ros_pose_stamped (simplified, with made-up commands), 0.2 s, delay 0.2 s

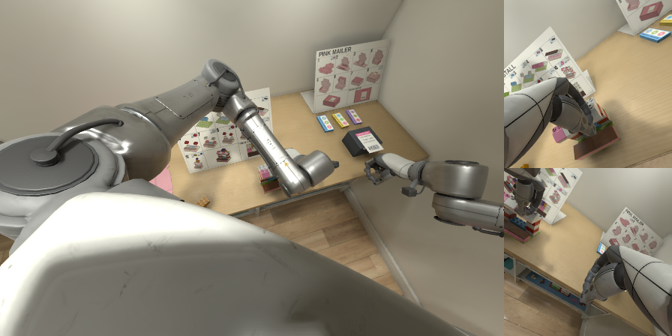R 531 -253 163, 0 0 -100, 78 63 0, 0, tips 19 46 122, 20 59 123, 7 47 73, -11 45 66. L 475 26 113, 0 0 -100, -71 -70 0, 0, tips 19 -45 122, 20 -59 123, 7 -47 74, -11 -44 66. Base. Head 24 61. Camera 115 24 722, 44 20 -88, 41 -91 0
right_pose: {position: {x: 0.5314, y: -0.2533, z: 0.1631}, orientation: {x: -0.433, y: -0.901, z: -0.001, w: 0.002}}
right_gripper: {position: 0.0000}
right_thumb: {thumb_x: 0.0189, thumb_y: 0.0457, thumb_z: 0.1221}
right_index: {index_x: 0.0199, index_y: 0.0591, index_z: 0.1231}
right_middle: {middle_x: 0.0073, middle_y: 0.0474, middle_z: 0.0733}
right_ring: {ring_x: -0.0106, ring_y: 0.0446, ring_z: 0.0658}
left_pose: {position: {x: 0.4750, y: 0.0262, z: 0.1128}, orientation: {x: -0.923, y: 0.386, z: 0.000, w: 0.001}}
left_gripper: {position: 0.0000}
left_thumb: {thumb_x: 0.0187, thumb_y: -0.0448, thumb_z: 0.1218}
left_index: {index_x: 0.0199, index_y: -0.0586, index_z: 0.1226}
left_middle: {middle_x: 0.0071, middle_y: -0.0468, middle_z: 0.0738}
left_ring: {ring_x: -0.0108, ring_y: -0.0443, ring_z: 0.0657}
base: {forward: 0.0000, left: 0.0000, turn_left: 0.000}
head: {pan: 0.418, tilt: 1.066}

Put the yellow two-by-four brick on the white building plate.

right_pose: {position: {x: 0.5320, y: -0.2531, z: 0.1624}, orientation: {x: -0.433, y: -0.901, z: -0.001, w: 0.003}}
right_thumb: {thumb_x: 0.0189, thumb_y: 0.0469, thumb_z: 0.1219}
right_index: {index_x: 0.0203, index_y: 0.0579, index_z: 0.1227}
right_middle: {middle_x: 0.0073, middle_y: 0.0474, middle_z: 0.0732}
right_ring: {ring_x: -0.0106, ring_y: 0.0446, ring_z: 0.0664}
left_pose: {position: {x: 0.4764, y: 0.0262, z: 0.1117}, orientation: {x: -0.923, y: 0.386, z: 0.000, w: 0.000}}
left_thumb: {thumb_x: 0.0195, thumb_y: -0.0469, thumb_z: 0.1213}
left_index: {index_x: 0.0199, index_y: -0.0566, index_z: 0.1226}
left_middle: {middle_x: 0.0071, middle_y: -0.0468, middle_z: 0.0737}
left_ring: {ring_x: -0.0108, ring_y: -0.0440, ring_z: 0.0660}
base: {forward: -0.0002, left: 0.0001, turn_left: 0.000}
head: {pan: 0.417, tilt: 1.066}
